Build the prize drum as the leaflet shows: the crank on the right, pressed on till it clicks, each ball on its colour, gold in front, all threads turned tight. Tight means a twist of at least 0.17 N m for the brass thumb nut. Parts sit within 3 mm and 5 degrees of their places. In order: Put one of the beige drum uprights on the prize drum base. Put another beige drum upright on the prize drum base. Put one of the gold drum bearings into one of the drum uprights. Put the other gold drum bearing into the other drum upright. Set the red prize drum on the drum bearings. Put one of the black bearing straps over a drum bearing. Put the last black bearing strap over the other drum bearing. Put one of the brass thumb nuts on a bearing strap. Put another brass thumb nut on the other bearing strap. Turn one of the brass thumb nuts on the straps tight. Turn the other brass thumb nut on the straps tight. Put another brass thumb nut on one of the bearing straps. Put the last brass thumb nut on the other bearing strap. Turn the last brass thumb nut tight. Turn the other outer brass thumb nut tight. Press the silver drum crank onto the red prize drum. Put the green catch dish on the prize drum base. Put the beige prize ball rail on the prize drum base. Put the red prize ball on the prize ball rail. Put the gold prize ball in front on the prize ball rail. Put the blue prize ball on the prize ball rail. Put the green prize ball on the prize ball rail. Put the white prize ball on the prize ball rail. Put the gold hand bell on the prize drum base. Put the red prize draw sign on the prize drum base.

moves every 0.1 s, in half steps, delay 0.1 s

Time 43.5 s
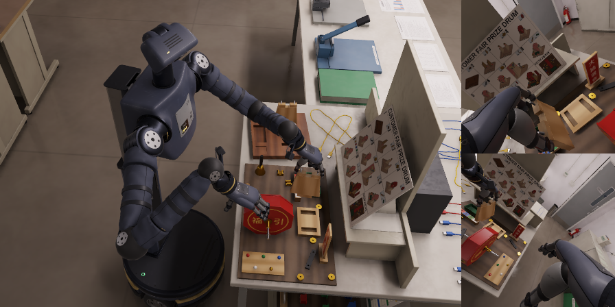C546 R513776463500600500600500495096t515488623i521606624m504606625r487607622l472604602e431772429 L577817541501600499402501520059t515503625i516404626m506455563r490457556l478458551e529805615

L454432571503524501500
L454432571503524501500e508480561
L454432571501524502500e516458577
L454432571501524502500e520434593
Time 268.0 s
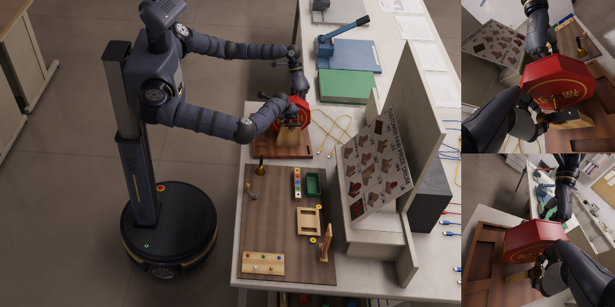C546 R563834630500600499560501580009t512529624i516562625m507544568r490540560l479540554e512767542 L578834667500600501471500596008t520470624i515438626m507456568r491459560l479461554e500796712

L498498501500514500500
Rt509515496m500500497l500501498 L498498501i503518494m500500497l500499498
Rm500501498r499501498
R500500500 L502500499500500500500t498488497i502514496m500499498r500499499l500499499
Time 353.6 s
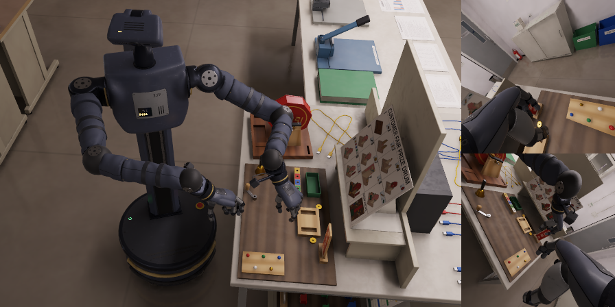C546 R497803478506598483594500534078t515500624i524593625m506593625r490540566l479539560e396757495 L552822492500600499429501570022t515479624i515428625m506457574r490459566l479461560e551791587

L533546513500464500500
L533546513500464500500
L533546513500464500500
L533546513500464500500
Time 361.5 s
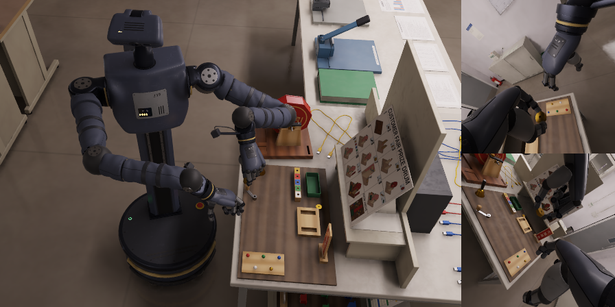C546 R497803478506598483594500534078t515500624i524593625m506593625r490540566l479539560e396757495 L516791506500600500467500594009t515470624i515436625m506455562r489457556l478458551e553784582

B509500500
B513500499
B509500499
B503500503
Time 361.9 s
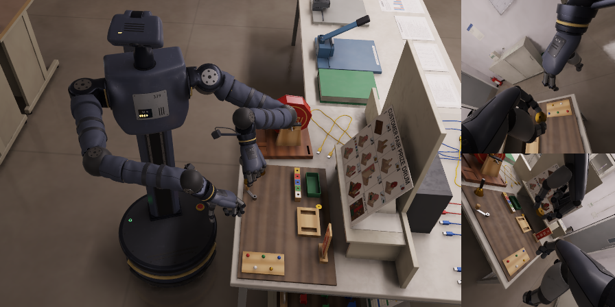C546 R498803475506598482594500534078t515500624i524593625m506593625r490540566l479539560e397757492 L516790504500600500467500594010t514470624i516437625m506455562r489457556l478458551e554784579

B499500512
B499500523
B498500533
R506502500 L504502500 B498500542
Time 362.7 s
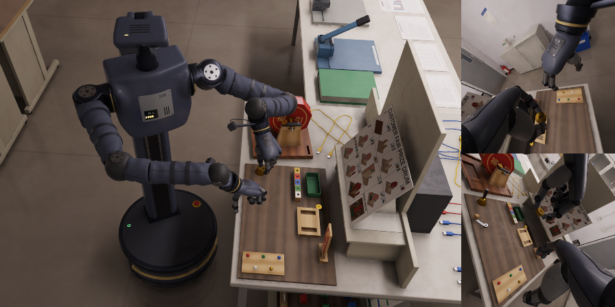C546 R519803491509598484586500550078t515500624i524593625m506593625r490540566l479539560e417757490 L532791522500600500450500587010t514470624i516437625m506455562r489457556l478458551e556784604

R501500502 L501500502500498500500 B497500573
B497500577
B497500579
B497500579
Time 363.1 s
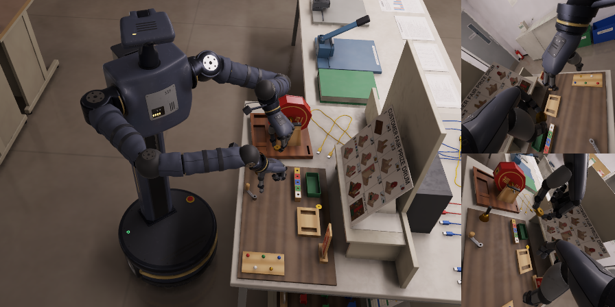C546 R541803517512598486573500568078t515500624i524593625m506593625r490540566l479539560e441757493 L547791551500600500432500573010t515470624i516437625m506455562r489457556l478458551e551784635

B497500579
B496500577
B496500574
B497500570
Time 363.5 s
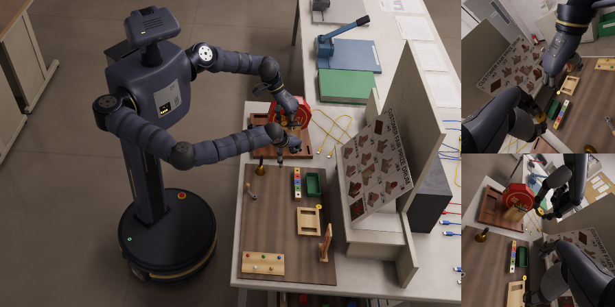C546 R557803550515598490555500584078t515500624i524593625m506593625r490540566l479539560e466757503 L554791584500600500416500555010t515470624i516437625m506455562r489457556l478458551e539784666

B498500564
B498500557
B498500549
B498500541
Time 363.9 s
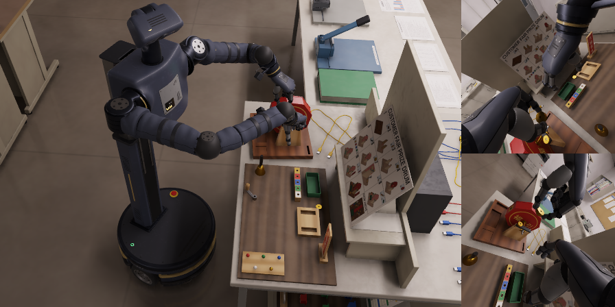C546 R564803579517598493537501593078t515500624i524593625m506593625r490540566l479539560e484757515 L555791612500600500407500537010t515470624i516437625m506455562r489457556l478458551e523784690

R499498496 L499498496 B498500532
B499500523
R499500496 B499500513
R500500496 L500500496502502499500 B500500506
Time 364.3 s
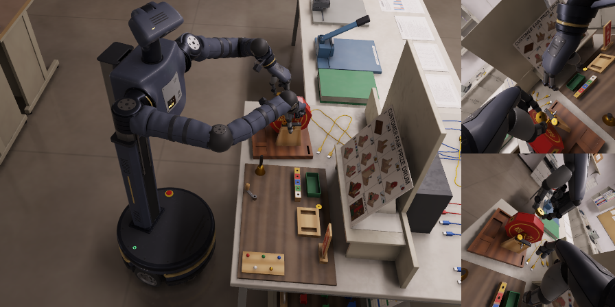C546 R565803594518598494527501596078t515500624i524593625m506593625r490540566l479539560e492757522 L552791626500600500404500527010t515470624i516437625m506455562r489457556l478458551e513784700

R500500496 B500500510
L499500498500500500500 B501500523
R499500503 L500500504 B501500538
R499500509 B501500550
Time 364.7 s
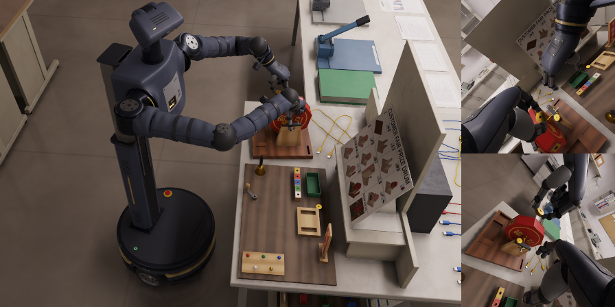C546 R565803599518598496523500597078t515500624i524593625m506593625r490540566l479539560e495757525 L551791630500600500403500524010t515470624i516437625m506455562r489457556l478458551e509784704

L500500506 B502500559
B502500566
B502500571
L497498499 B502500572
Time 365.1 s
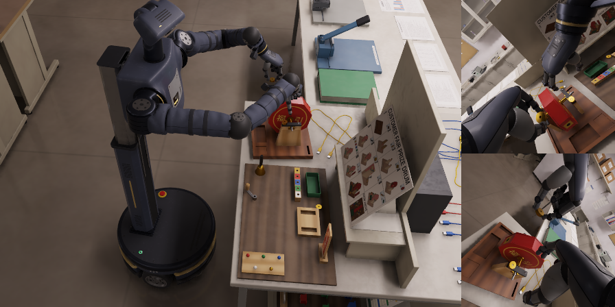C546 R564803626518598499506500600078t515500624i524593625m506593625r490540566l479539560e509757540 L546791654500600500400500506010t515470624i516437625m506455562r489457556l478458551e491784718

B502500571
B502500566
B502500559
B501500550
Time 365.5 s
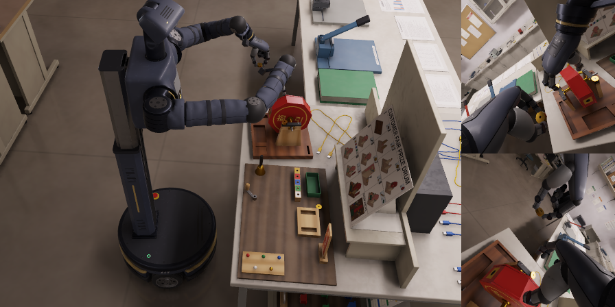C546 R557803657518598502484500599078t515500624i524593625m506593625r490540566l479539560e521757561 L532791681500600500401500484010t515470624i516437625m506455562r489457556l478458551e465783731

B501500539
B501500526
R501500497 L503500497 B500500511
R502500495
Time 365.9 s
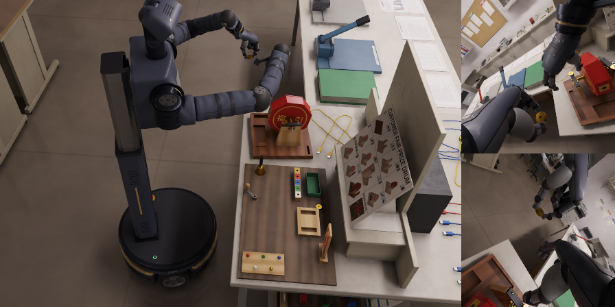C546 R550803674518598505472501596078t515500624i524593625m506593625r490540566l479539560e527757574 L522791694500600500404500472010t515470624i516437625m506455562r489457556l478458551e450784736

hold
hold
hold
Li500509498
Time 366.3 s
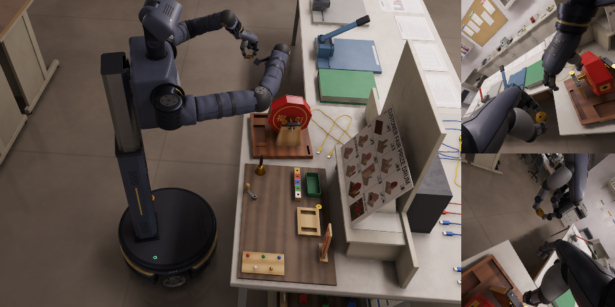C546 R550803674518598505472500596078t515500624i524593625m506593625r490540566l479539560e527757574 L523791694500600500404500472010t515470624i516437625m506455562r489457556l478458551e449784736

hold
hold
hold
Ri499501501
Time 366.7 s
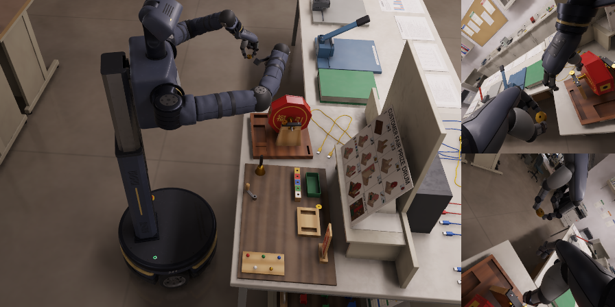C546 R550803674518598505472500596078t515500624i524593625m506593625r490540566l479539560e527757574 L523791694500600500404500472009t516470624i515436626m506455562r489457556l478458551e450784736

Rt500498500i498503501m499489498
Rt500494500i495507500m498468487
Rt500490499i493510498m499454464
Rt500491499i493509498m501464458
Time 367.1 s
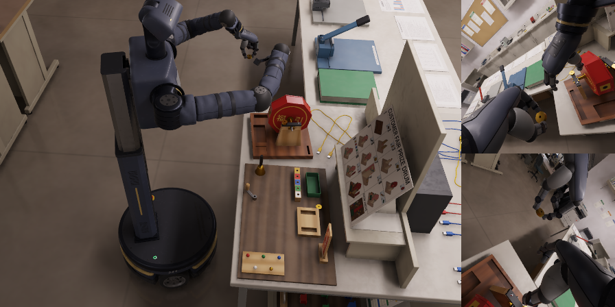C546 R550803674518598505472500596074t515496624i521599625m505570618r490540566l479539560e527757574 L523791694500600500404500472009t516470624i515436626m506455562r489457556l478458551e450784736

Rm501483468
Rm501496486
Rt501499500m500498493
Rm500500495
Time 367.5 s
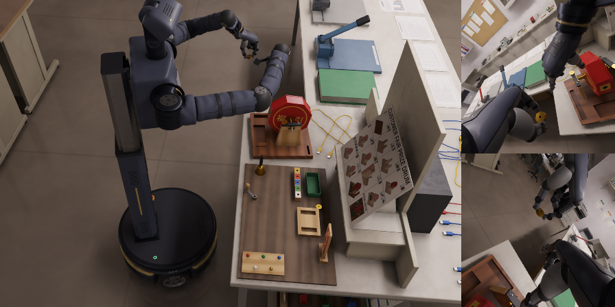C546 R550803674518598505472500596071t515488623i515606624m506543579r490540566l479539560e527757574 L523791694500600500404500472009t516470624i515436626m506455562r489457556l478458551e450784736

R502500495500502500500t500506501i500494502
R504502482500508500500t500512502i500488502
R510502462501516502500t500512501i500488501
R518504440501524502500t500512500i500489500
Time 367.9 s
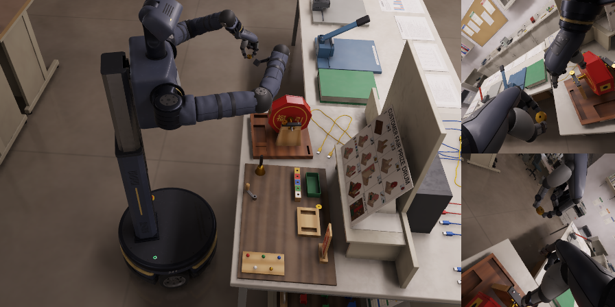C546 R550803671518598504476500597059t515496625i515596626m506544574r490540566l479539560e527757572 L523791694500600500404500472009t516470624i515436626m506455562r489457556l478458551e450784736

R525506423501532502500t500510500i500490500
R526508414500536504500t500511500i500488500e509486414
R527508411500536504500t500512500i500489500e502484414
R527508411500536504500t500510500i500489500e498484420 Lt500491498i502510497
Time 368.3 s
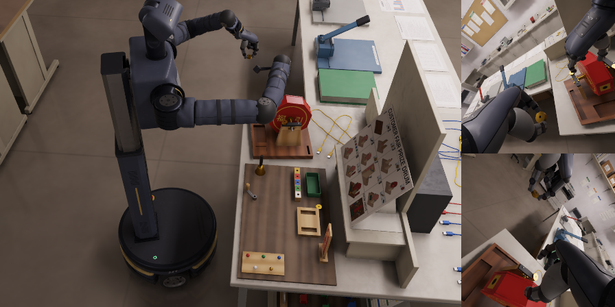C546 R556805654516599500500500600038t515510625i515582626m506544574r490540566l479539560e530755555 L523791694500600500404500472009t516470624i515436626m506455562r489457556l478458551e450784736

R527510411500538504500t500509500i500495500e494490419
R527512411501538504500t500502500i500494500e490492427 Le500500500
R527518413501538504500t500502500
R530524414501538504500t500502499i500495499
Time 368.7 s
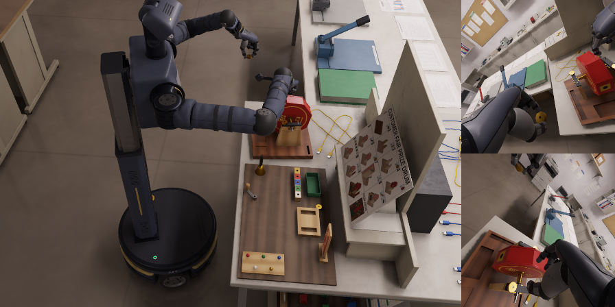C546 R562808634513599497529499596025t515519625i515574626m506543574r490540566l479539560e528752538 L523791694500600500404500472010t515470624i516437625m506455562r489457556l478458551e449783736

R531532416501536502500t501516496i502483496m500500498r500501498l500501498
R530542419501536502500t500502500i500498500m501500500r500500501l500501500
R530546419501538504500i499504501m500500501r500500501e482516451
R530548419501538504500m500500501l500500501e481516456
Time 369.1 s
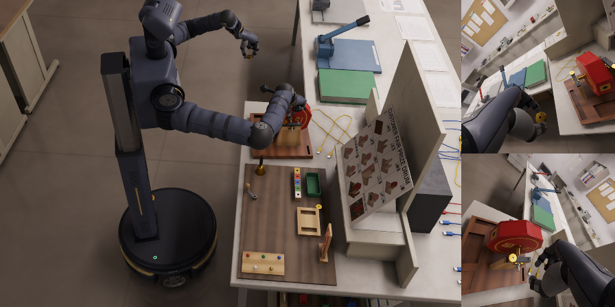C546 R570817613509599495558499581017t515524624i516568625m507543574r490540566l479540559e524756521 L523791694500600500404500472010t515470624i516437625m506455562r489457556l478458551e450784736

R530546421503538501500e480520456
R530548421503538501500e478526459
R530548419501536502500e481522466
R531548418501536502500
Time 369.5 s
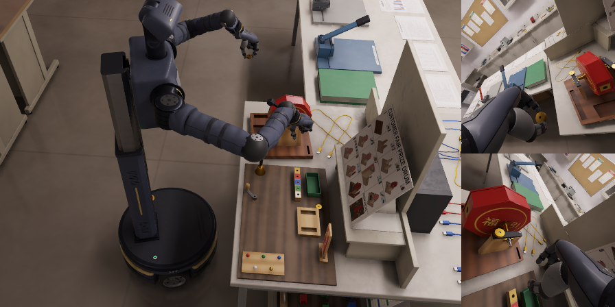C546 R575826598506600495577499564021t515522625i515572625m506543574r490540566l478540559e520760514 L523791694500600500404500472010t515470624i516437625m506455562r489457556l478458551e450784736

R531546418503538501500
R530548419503538501500 Lt502490497
R530546419503538501500
R530546419503538501500e486518484
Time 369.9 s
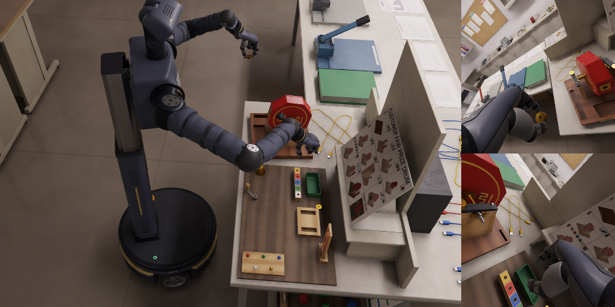C546 R582837579503600495592499540021t515521625i515572625m506543574r490540566l478540559e516765508 L523791694500600500404500472010t515470624i516437625m506455562r489457556l478458551e450784736

R530546419503538501500e490514489
R530546419503538501500
R528544419503536501500
R526540420502536499500
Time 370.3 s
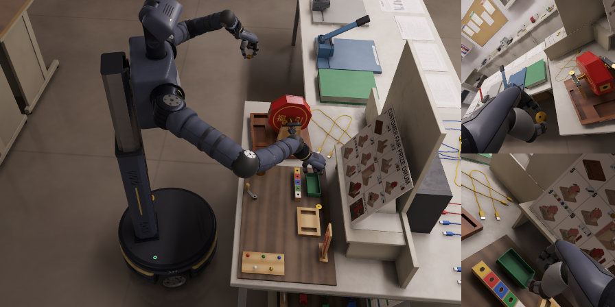C546 R589847562501600497599500511021t515521625i515572625m506543574r490540566l478540559e513769505 L523791694500600500404500472010t515470624i516437625m506455562r489457556l478458551e450784736

R524538421502538499500
R525536423502536499500
R522534434502530499500e500512504
R515524454502522499500
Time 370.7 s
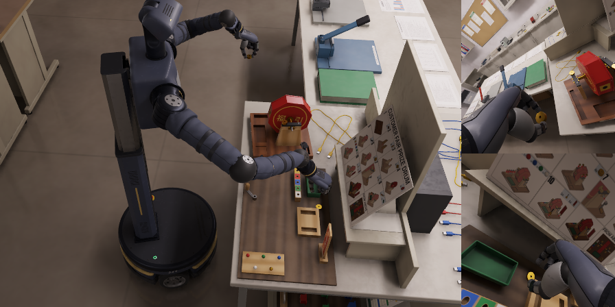C546 R595855544500600499599500484021t515521625i515572625m506543574r490540566l478540559e511774504 L523791694500600500404500472010t515470624i516437625m506455562r489457556l478458551e450784736

R509514471502514499500
R504506488500506500500
R501500497
hold
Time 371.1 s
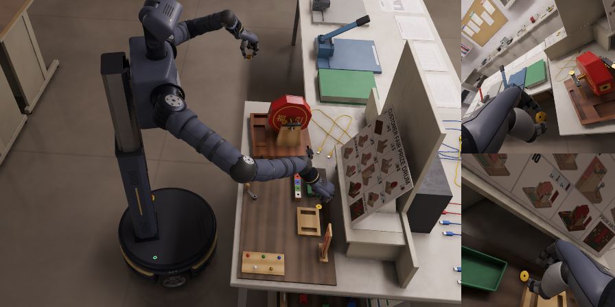C546 R596858539500600500597500475021t515521625i515572625m506543574r490540566l478540559e511775504 L523791694500600500404500472010t515470624i516437625m506455562r489457556l478458551e450784736

hold
R498510501
R498522501
R499538503
R499548503
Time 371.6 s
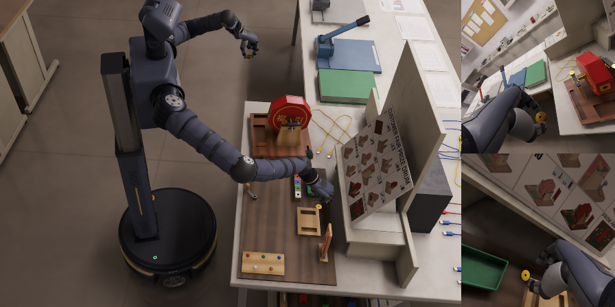C546 R596861539500600500597500476021t515521625i515572625m506543574r490540566l478540559e511776505 L523791694500600500404500472010t515470624i516437625m506455562r489457556l478458551e450784736

R499546503
R501538502
R500526500
R498514501
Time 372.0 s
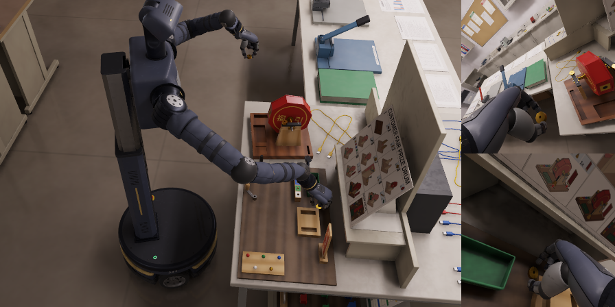C546 R596870540500600500597500475021t515521625i515572625m506543574r490540566l478540559e512782509 L523791694500600500404500472010t515470624i516437625m506455562r489457556l478458551e450784736

R499504498
hold
R500500500
hold
Rt500506500i500495500
hold
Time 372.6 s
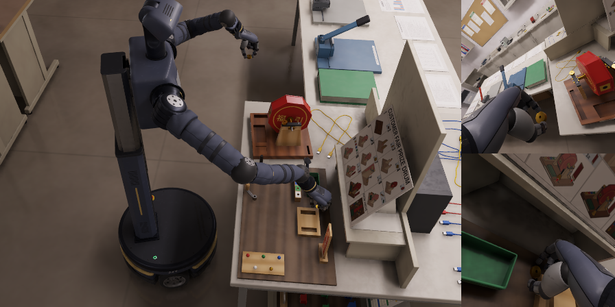C546 R596872540500600500597500476021t515521625i515572625m506543574r490540566l478540559e512783510 L523791694500600500404500472010t515470624i516437625m506455562r489457556l478458551e450784736

Rt500506500i500494500
Rt500505500i500494500
Rt500505500i500494500
Rt500505500i501494500
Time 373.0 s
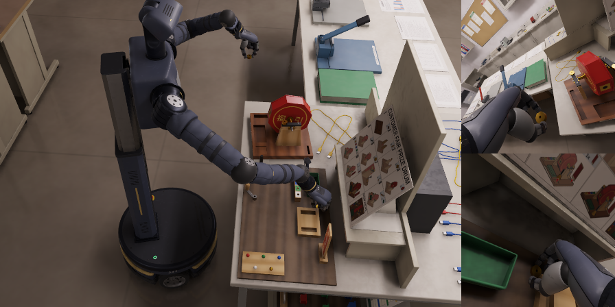C546 R596872540500600500597500476012t515528625i515566626m506543574r490540566l478540559e512783510 L523791694500600500404500472010t515470624i516437625m506455562r489457556l478458551e450784736

Rt500503499i501495499
Rt500507497i501492497m500500498r500500498l501500498
Rt500510496i501489496m500500497r500500497
Rt501510497m500500497l501500497
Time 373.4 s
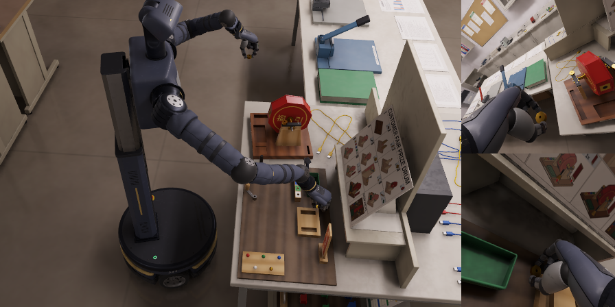C546 R596872540500600500597500476010t515529625i515564626m506543574r490540566l479539559e512783510 L523791694500600500404500472010t515470624i516437625m506455562r489457556l478458551e450784736

Rt501511497m500500497r500500497
Rm500500497r500500497l500500498
Rm500500497r500500497l500500498
L502502499
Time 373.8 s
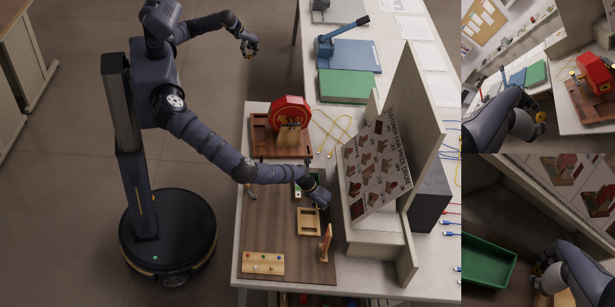C546 R596872540500600500597500476009t515530624i515563625m506544570r490540562l479540556e512783510 L523791694500600500404500472010t515470624i516437625m506455562r489457556l478458551e450784736

R500494500m500500497r500500497l500501498 L509508495498498501500
R500484500 L519520487496494501500
R501462502500498500500m500500497r500501497l500501498e501476487 L536534476494488502500
R500440504500496500500e498462477 L550548469494482502500
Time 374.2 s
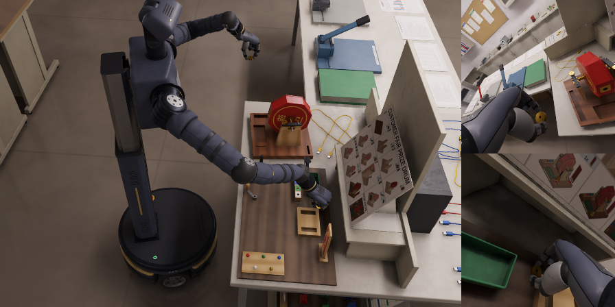C546 R596871540500600500597500476009t515530624i515563625m506544566r490540559l479540554e512782509 L525793693500600499405499470010t515470624i516436625m506455562r489457556l478458551e452785735

R495424517497488499500m500501497l500501498e493458470 L558556461492480501500
R490416531497480499500r499501499e494458472 L563562457490480502500
R486416548497472499500e496458478 L564564459490480502500
R484420559497466499500 L564562459492478501500
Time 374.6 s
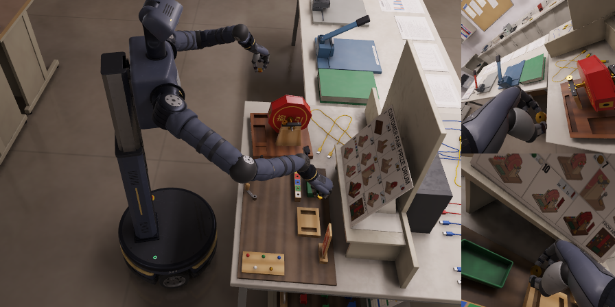C546 R595855543501600499599499484009t515530624i515563625m507544563r490541557l478542552e511774503 L537805684498600492410495457010t515470624i516436625m506455562r489457556l478458551e462793726

R488432571497464499500r500502499 L564562459492478501500
R496442576497464497500 L564562459490478502500
R505454583499462496500 L560560461490480502500
R513464591499462496500e528486536 L553554465492482501500
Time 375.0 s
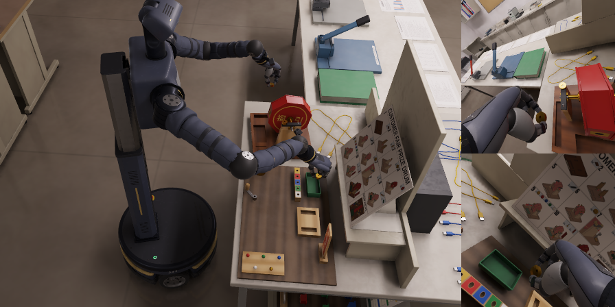C546 R593840558504600497599496511009t515530624i515563625m507545563r490543556l478542551e512767502 L552819675498599484418489443010t515470624i516436625m506455562r489457556l478458551e472800713

R515472597499462496500e534484547 L540540475496486500500
R515474599499462496500 L526526484497492499500
R517474598499464496500 L512512493497496499500
R517474598500464496500
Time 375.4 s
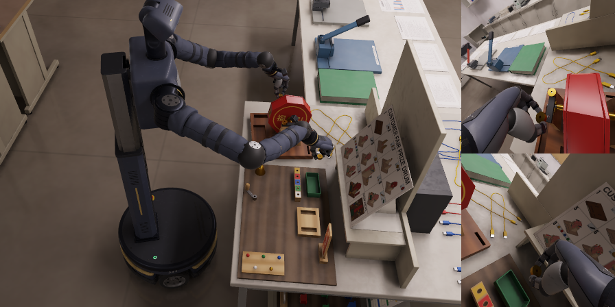C546 R596833579508600497592494539009t515530624i515563625m507545563r490543556l478542551e519764512 L561828669499598480424486436010t515470624i516436625m506455562r489457556l478458551e478803705

R516474596500462496500
R514476595498462494500
R508478591500462494500e524494564
R499484579500462496500
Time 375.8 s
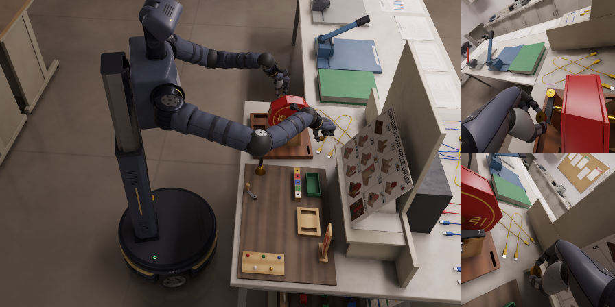C546 R600827601511599499577492564009t515530624i515563625m507545563r490543556l478542551e525764526 L561828669499598479425486436010t515470624i516436625m506455562r489457556l478458551e478804704

R483492564500464496500
R466500551500464496500
R455504540502462495500
R449506536502462495500
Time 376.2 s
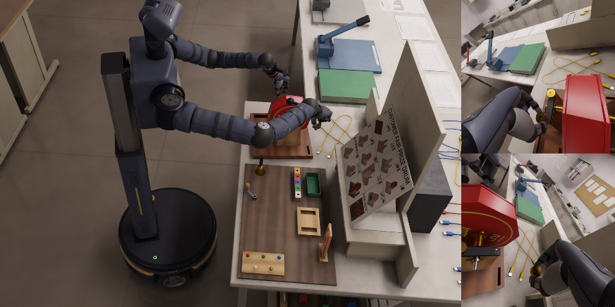C546 R596826616514599502555490583009t515530624i515563625m507545563r490543556l478542551e527765534 L561829669499598479425486436010t515470624i516436625m506455562r489457556l478458551e478804704

R449506536502462495500
R449508536502462495500
R451508535503464497500
R456508531501468497500
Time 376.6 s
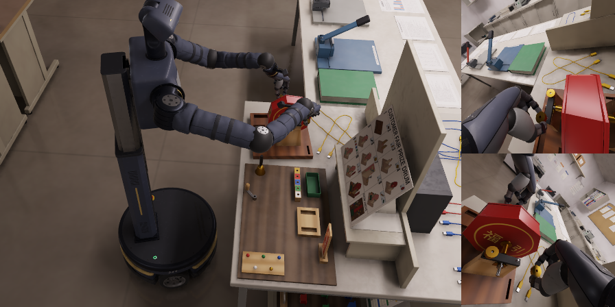C546 R585827624517598509529487595009t515530624i515563625m507545563r490543556l478542551e526769534 L561828669499598479425486436010t515470624i516436625m506455562r489457556l478458551e478804704

R467506525501476497500e502508512
R478502517501484497500
R489500506500492500500 Lt503490498i501509498
R496500501
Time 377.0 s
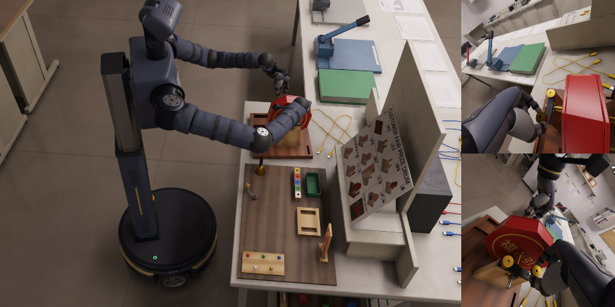C546 R578828630517598513510486598009t515530624i515563625m507545563r490543556l478542551e526772535 L561828669499598479425486436010t515470624i516436625m506455562r489457556l478458551e478804704

hold
hold
hold
R501506497 L500510500t500491497i501510497
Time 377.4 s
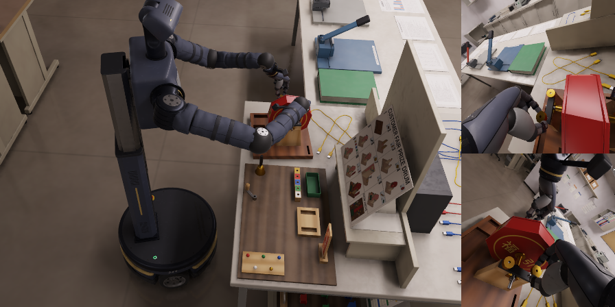C546 R577828630516598513509486599009t515530624i515563625m507545563r490543556l478542551e526772535 L561828669499598479425486436009t517470624i516436626m506455562r489457556l478458551e478804704

R503512497502498499500 L500518500
R503514497 L499514498501500502500
R503514497
R502510499 L500500500
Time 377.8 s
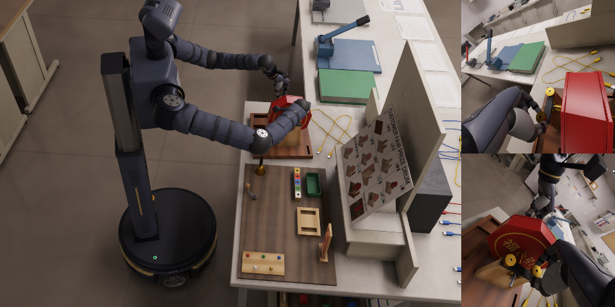C546 R578831630516598514508485599009t515530624i515563625m507545563r490543556l478542551e526774536 L561831669499598480425486435010t516470624i515436625m506455562r489457556l478458551e477805704

R500506500 L500504500
R498504501
R500504500 L498504501
R500502500501500502500
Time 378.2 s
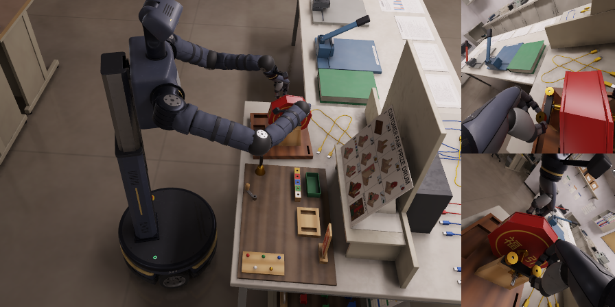C546 R578832630516598514508485599009t515530624i515563625m507545563r490543556l478542551e525775536 L561832669499598480425486435010t516470624i515436625m506455562r489457556l478458551e477805704

L499502498
R501502502
L499502496
R503500501 L499504496
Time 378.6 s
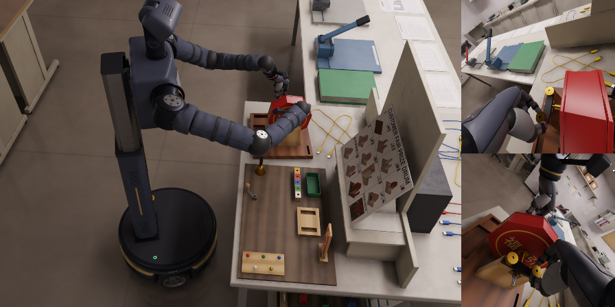C546 R578833630516598514508485598009t515530624i515563625m507545563r490543556l478542551e525776536 L561832669499598480425486435010t516470624i515436625m506455562r489457556l478458551e477805704

R503500501t500510498 Lt500491498
L501504497
R500502500
R500502500499500503500 L500504500504500499500
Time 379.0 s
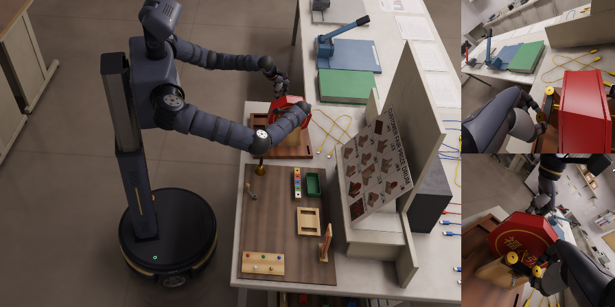C546 R578833630516598514508485598010t515529624i515563625m507545563r490543556l478542551e525776537 L561832668499598480425486435010t515470624i515436625m506455562r489457556l478458551e477805703

R503504501496500506500 L499506498508500499500
R503502503491500510500 L501506497513500500500
R503502503490500512500 L502504495515500501500
L501502497511500500500
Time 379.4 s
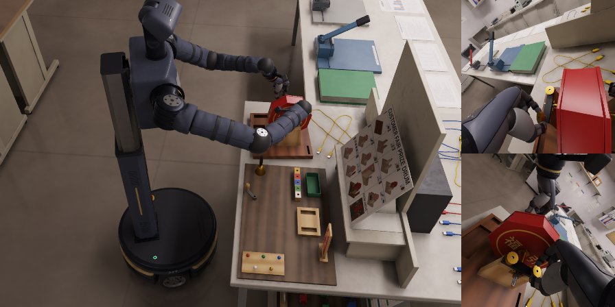C546 R578833630511599510509489599009t515530624i515563625m507545563r490543556l478542551e526775539 L561833668499599485425490435010t515470624i515437625m506455562r489457556l478458551e478805703

hold
hold
R504502500494500507500 L503504497508500499500
R505504502490500512500 L504504494515500499500
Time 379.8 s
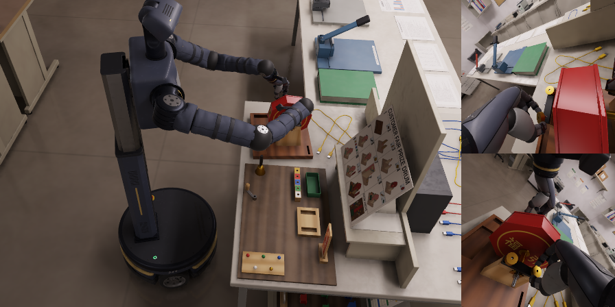C546 R578833630508599508509491599009t515530624i515563625m507545563r490543556l478542551e526775542 L561833668499600490425493434010t514470624i515437625m506455562r489457556l478458551e479805702

R503504503492500512500 L504504494515500499500
R503504501495500508500 L503504497511500500500
L501502497
L502502499502500499500
